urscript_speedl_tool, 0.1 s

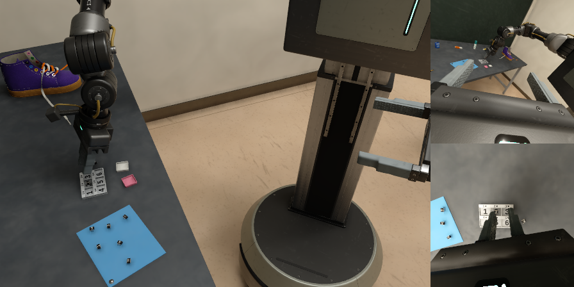R -311 678 668, -31 93 -18, -51 0 86, 24. L 250 409 478, -90 7 43, 42 -18 89, 110. Camera 729, 0 67 74, 100 0 0

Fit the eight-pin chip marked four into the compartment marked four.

speedl(in_tool([-0.055, 0.073, -0.005, 0.20, 0.01, -0.56]), a=5) # right
rq_move(199) # right
speedl(in_tool([0.000, 0.000, -0.001, 0.00, 0.00, 0.00]), a=5) # left
rq_move(0) # left
